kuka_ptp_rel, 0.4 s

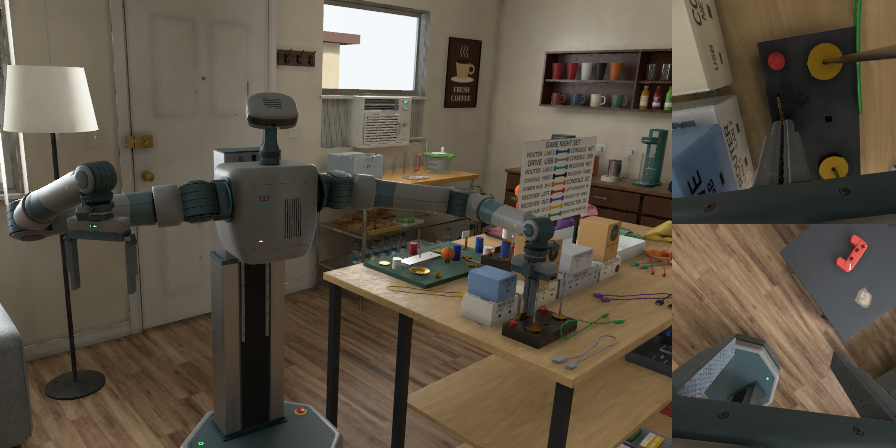R joints 112 104 -83 131 105 -114 68, 284 -543 234, 0 -1 -100, -63 -78 0, 128. L joints 76 68 -78 76 -95 88 -74, 598 609 56, 0 0 -100, 99 13 0, 2. Torso joints 655. Base. Camera 1621 -759 712, -82 53 -24, 54 84 3

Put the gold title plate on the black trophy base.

R: PTP_REL {A1 -0.01, A2 -0.05, A3 0.00, A4 0.00, A5 0.01, A6 0.00, A7 0.05}
L: PTP_REL {A1 0.05, A2 -0.05, A3 -0.06, A4 0.00, A5 -0.23, A6 0.03, A7 0.03}
L: GRIP(16.7)
